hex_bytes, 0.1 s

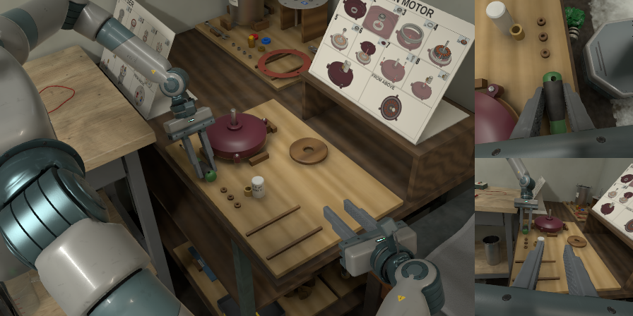R 138 804 740, -35 25 90, 93 1 36, 34. L -167 1016 1112, 24 88 -40, -84 -1 -53, 33. Base. Camera 1055, -5 66 75, 100 8 0

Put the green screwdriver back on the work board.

800800800800800800BC68007FF7FB800800800A49800800800
